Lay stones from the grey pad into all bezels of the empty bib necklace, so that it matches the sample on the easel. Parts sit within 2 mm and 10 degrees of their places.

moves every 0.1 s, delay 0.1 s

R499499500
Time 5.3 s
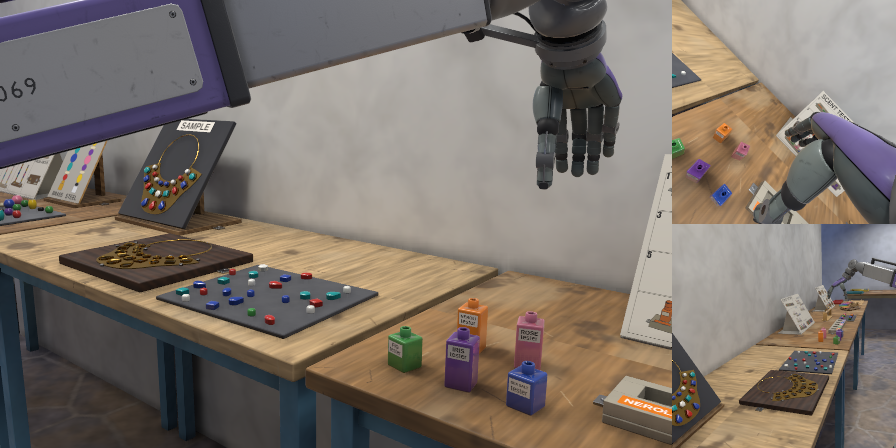C512 R561522425500600500552500585093t515490622i521603619m504605623r487605619l472601598e526479393

Rm500499500
Ri498500500m500485501r500493502l500498501
Ri496500500m500461494r500464501l501481507
Ri495500500m501443477r501442485l504457503
Rm502450466r503440464l509440482
Rm502472471r504463462l509453467
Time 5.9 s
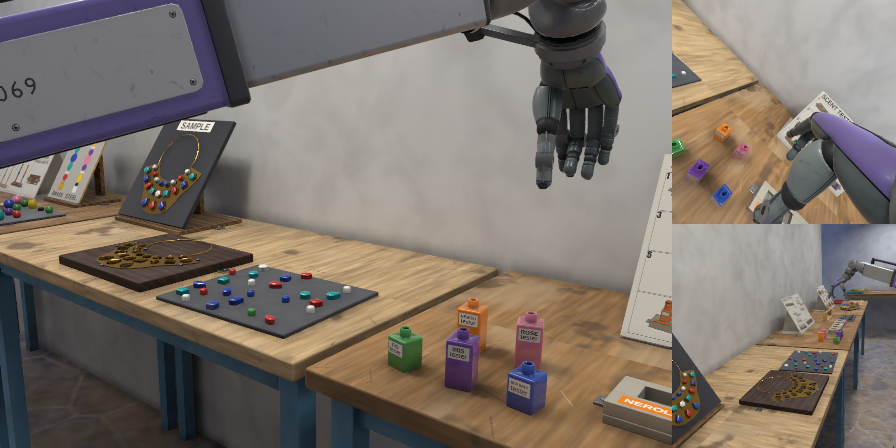C512 R560522425500600500552500585074t515490622i517603619m505555610r487557614l474569605e526478393

Rr503485473
Rm501497494l502495488
Rr500499495l501499498
Rm500499499l501499498 B500503500
Rr500500498 B501512500
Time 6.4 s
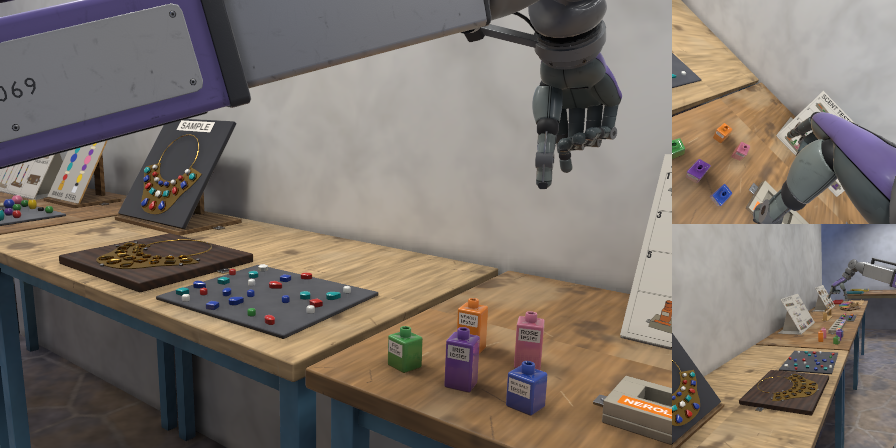C512 R560522425500600500552500585065t515490622i516603619m507537587r491532580l481533574e526478393

Rl501499497 B502524500
Rl501500498 B504536500
B505547500
R499499500 B505556500
B506561500
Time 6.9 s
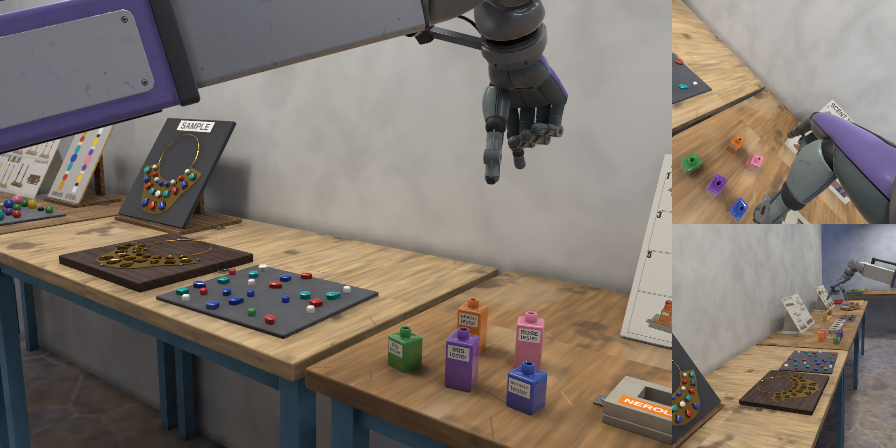C512 R547522435500600500552500585065t515490622i516603619m506536587r491532578l481532571e514478401

B506566500
B507568501
B506567501
B506563500
B505558500
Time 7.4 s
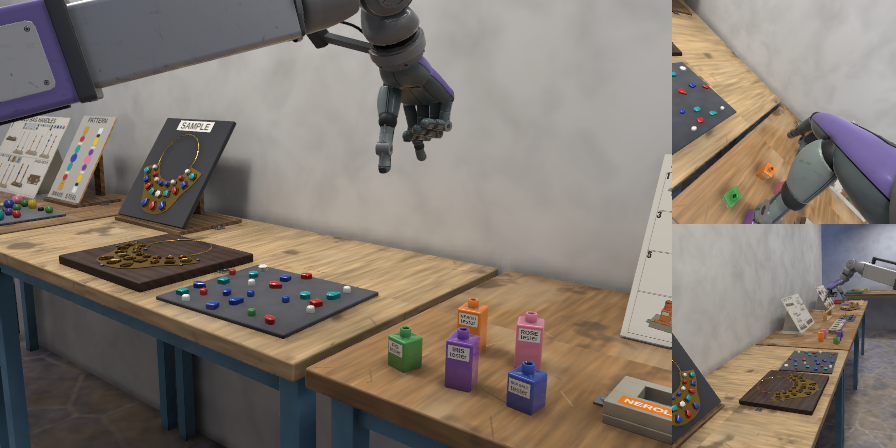C512 R519522456500600500552500585065t515490622i516603619m506536587r491532578l481532570e487478422

B505551500
B504542500
B503530500
B502517500
hold
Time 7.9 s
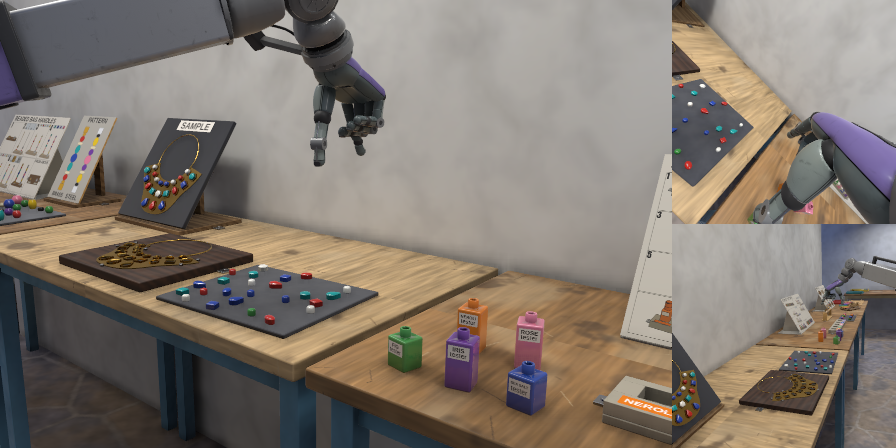C512 R501522470500600500552500585065t515490622i516603619m506536587r491532578l481532570e467478436

hold
hold
hold
R498505502t500501500i500499500
R497511505t500505500i499496501
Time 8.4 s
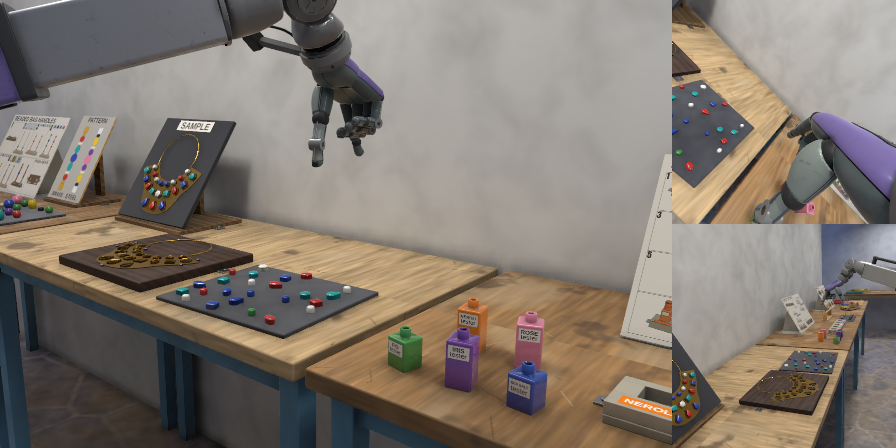C512 R501522470500600500552500585065t515490622i516603619m506536587r491532578l481532570e466478437

R495519509500496500500t500508500i499493502
R494525512500492500500t500510500i500491503
R493533515500487500500t500510500
R492540518500484500500t500511500i500493502
R490546521500482500500t500511500i500492501
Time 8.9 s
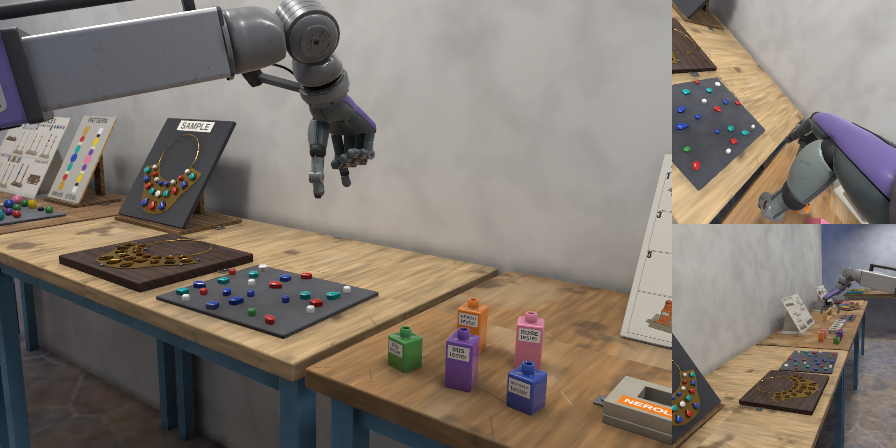C512 R498536475500600499540501592047t515503622i516593622m506536587r491532578l481532570e467488441

R489550523500482500500t500510500i500490501
R489552523501482500500t500507500i500490501
R489552524501482500500t500505500i500490501
R490548521500482500500t500504500i500489500
R491544519500481500500t500504500i500491500
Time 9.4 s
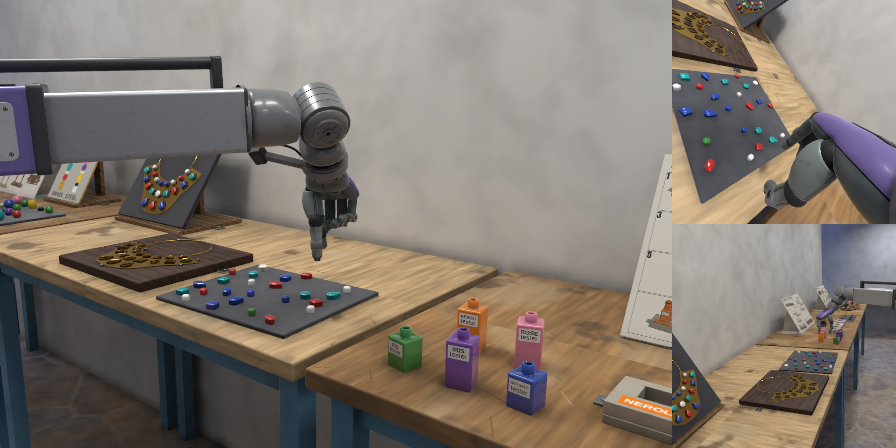C512 R493562487500600500509500600027t515515622i516578623m506536587r491532578l481532570e470510449

R493537514501482500500t500506500
R496530509500483500500t500507500i500494500
R498523505500485500500t500507500
R499516502500489500500t500503500
R499509500500494500500t500504500
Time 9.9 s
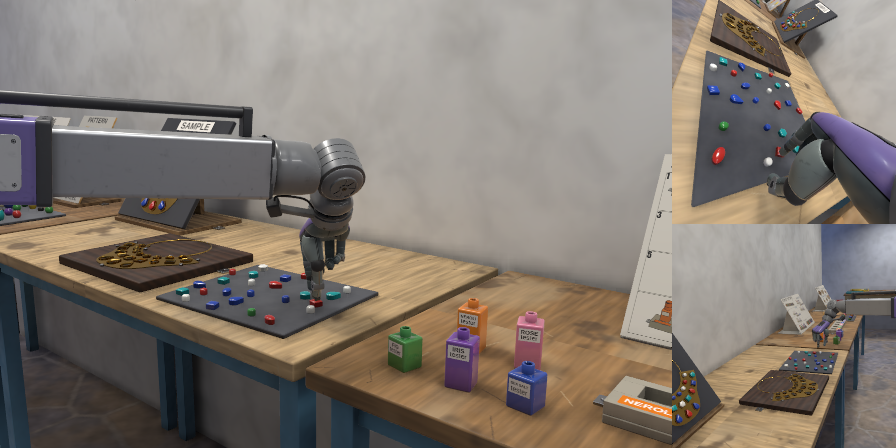C512 R491579493500600500480500598013t515524622i516567623m506536587r491532578l481532570e476526457

Rt500503499i500496500m500500499r500499499
Rt501508498i501492499m500499496r500499496l501499497
Rt500502500i500501500m499500500r500500499l501500500
Ri499504500m500500501r500500501
hold
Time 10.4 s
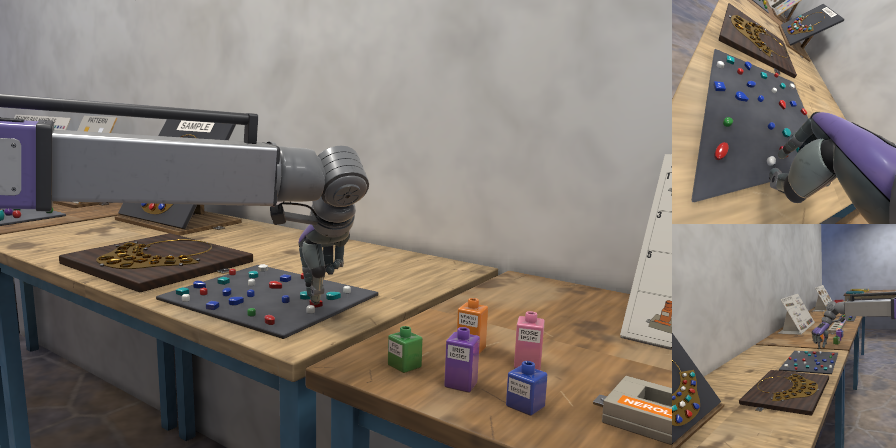C512 R491580493500600500476500597005t516529621i516564623m506536585r492531577l482532569e478528458

hold
R499498499
hold
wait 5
R498504502
R496509504
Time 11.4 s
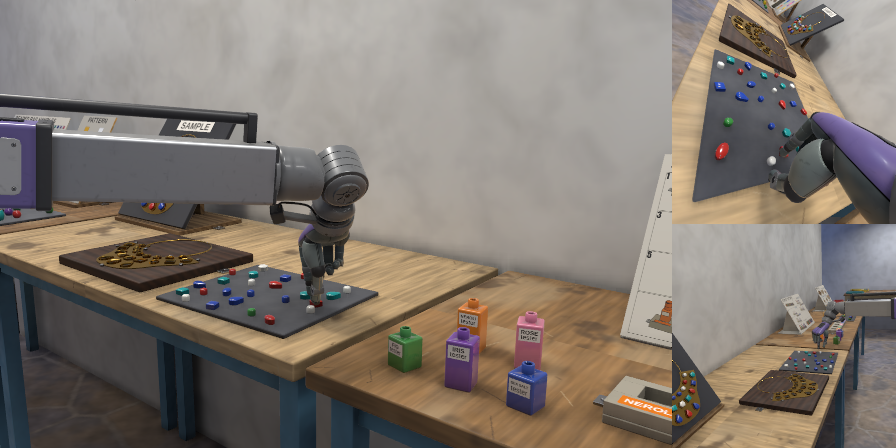C512 R491580493500600500476500597008t515528622i515567623m506536586r492531578l482532570e478528458

R496511504
R497510503
R498508501
R499506500
R500503499
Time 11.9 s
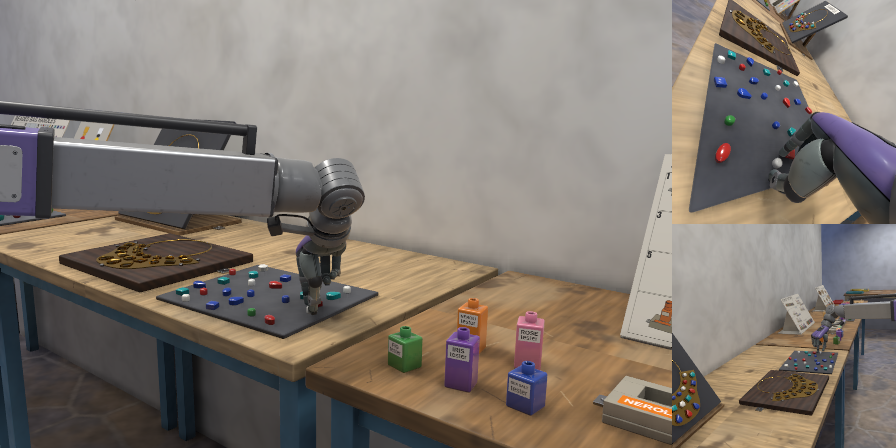C512 R490585495500600499476501597008t515528622i515567623m506536586r492531578l482532570e477532459

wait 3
Rt500504500i501496499
Rt500505500i501494499
R499500500i500497500
Rt499505500i499502501
Rt500505500i500501500
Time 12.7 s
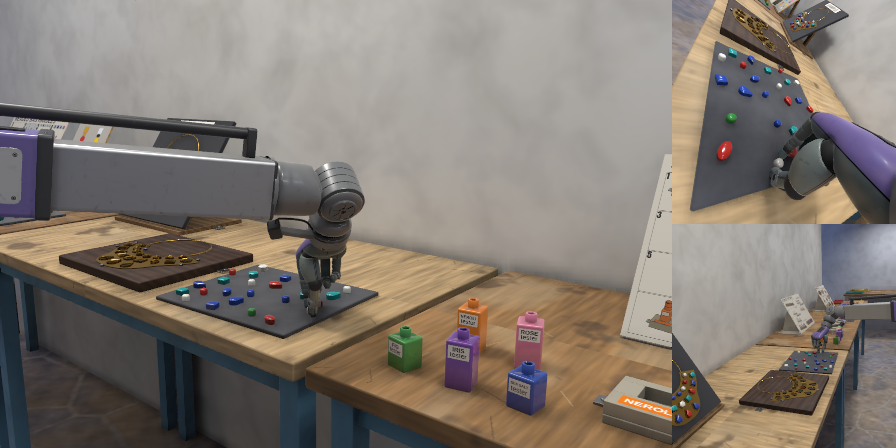C512 R490586494500600499476501597002t516532622i516562622m506536586r492531578l482532570e477533459

Rt500505500i501498500
Rt500505500i500498500
Rt500505499i499500500
Rt500506499i500498499
Rt500502499i500498500r500500499
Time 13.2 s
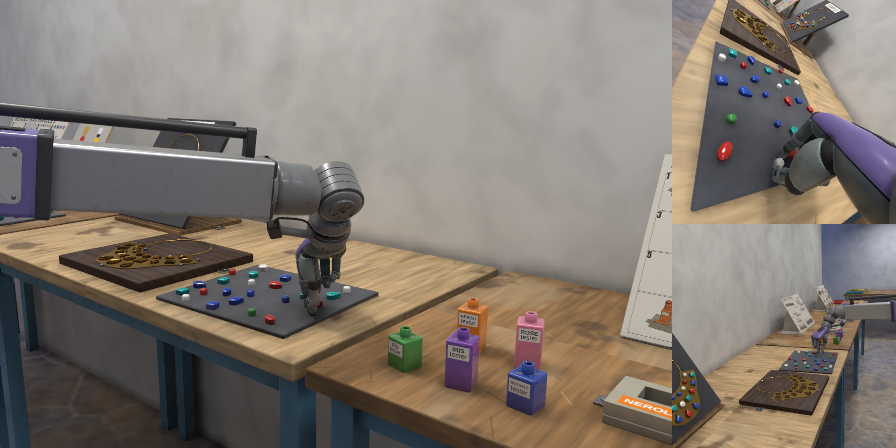C512 R490586494500600499476501597000t515536623i516563622m506536586r492531578l482532570e477533459

Rt500502499i500496500m500500498r500500497l501500499
Rm500499497r500499497l501500498
Rt500503499m500499497r500499496l501499498
Ri500498500m500499498l501499498
hold
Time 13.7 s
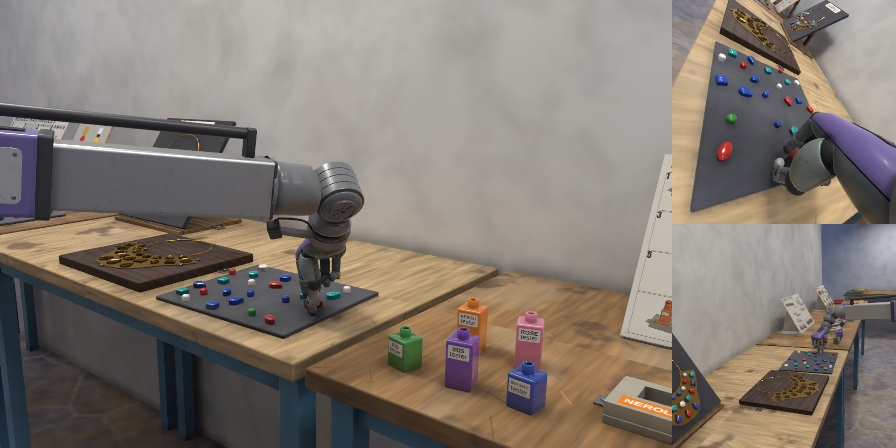C512 R490586495500600499476501597000t515537622i516562622m506535584r492531575l482532568e477533459

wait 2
R500498500
R500493500
R499487500
R497479502
R494475505
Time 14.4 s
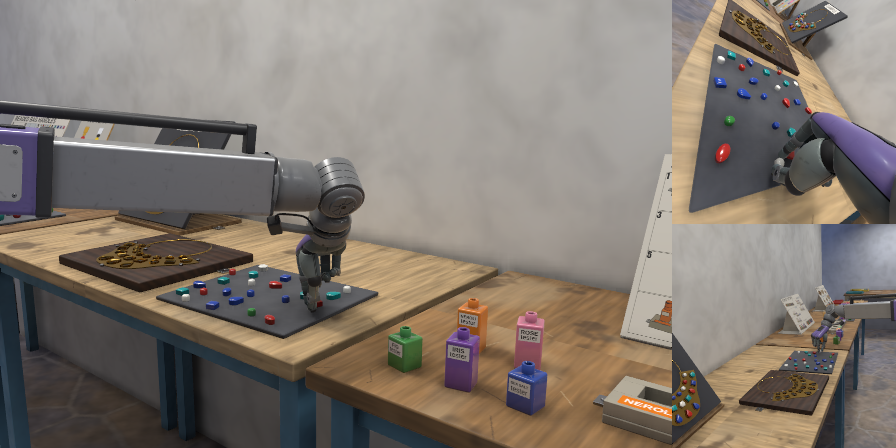C512 R490584495500600499476501597000t515537622i516562622m506535583r492530575l483531567e476531459

R485477515
R475482525500499500500
R466488534500498500500
R461493539501498500500
R459496542501498500500
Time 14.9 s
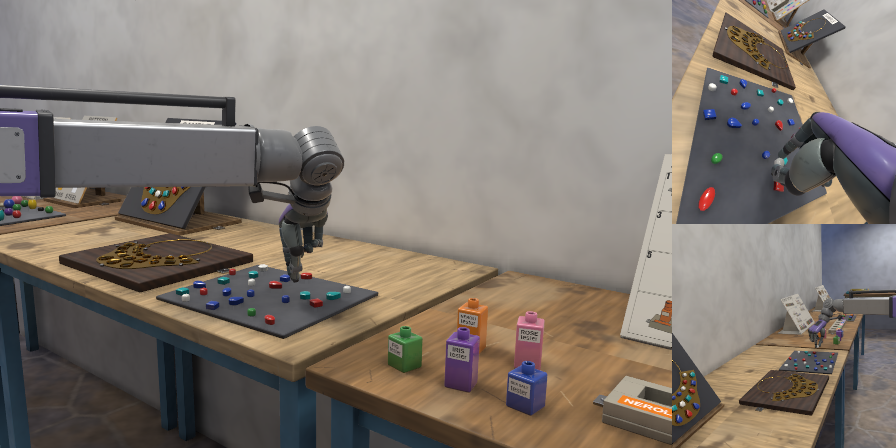C512 R480574504500600499475501597000t515537622i516562622m506535583r492530575l483531567e468522467

R459497542501497500500
R458497543500497501500
R459497542500498501500
R458498542501498500500
R459499541501497500500
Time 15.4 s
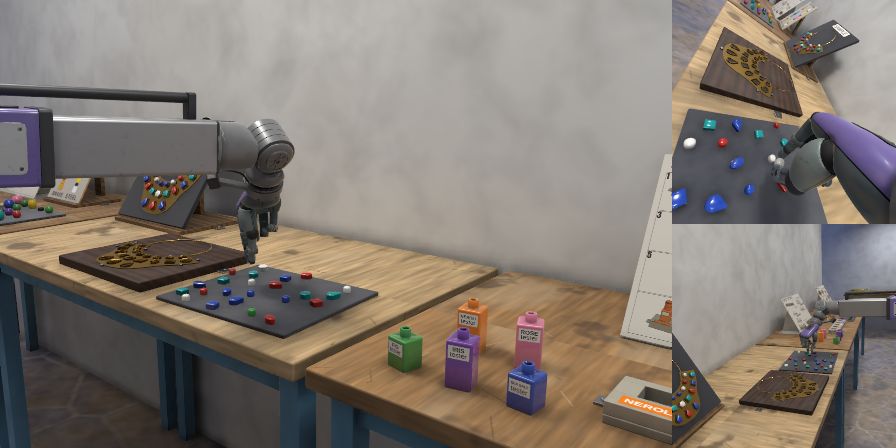C512 R459573526500600499471501596000t515537622i516562622m506535583r492530575l483531567e451521486

R459501541501497500500
R459501542501497500500
R458502542
R460501541500498501500
R463501538500497501500
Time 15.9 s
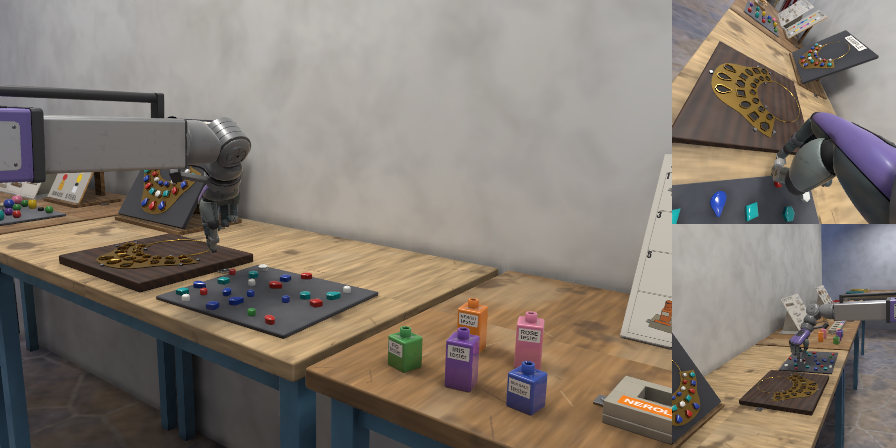C512 R439573548501600500467501594000t515537622i516562622m506535583r492530575l483531567e434522505

R468501533501497500500
R473505527501498500500
R478508521501498500500
R488511511501498500500
R496512504
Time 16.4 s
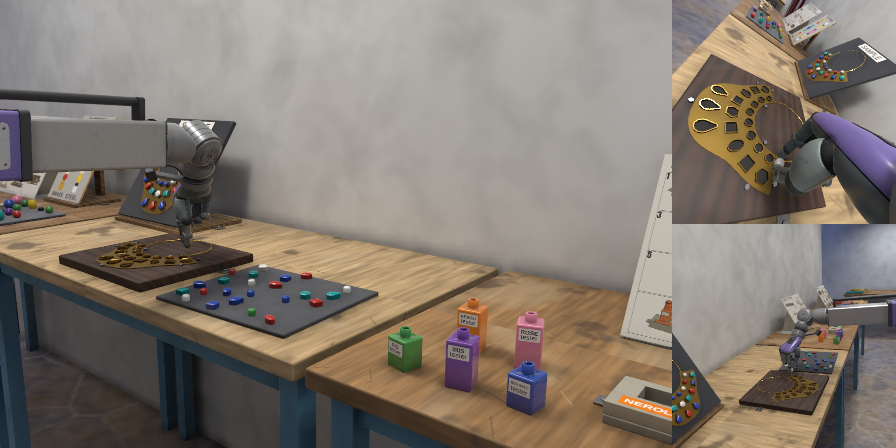C512 R423576565500600499463501593000t515537622i516562622m506535583r492530575l483531567e422524520

R499508500
hold
hold
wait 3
R501498498
hold
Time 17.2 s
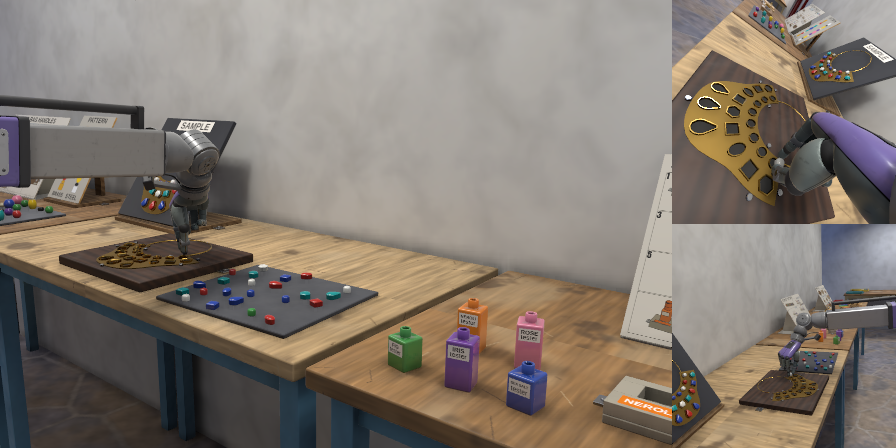C512 R422580566500600500462500592000t515537622i516562622m506535583r492530575l483531567e421527521

hold
R500499499
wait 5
R499501500
R497502501
R497503501
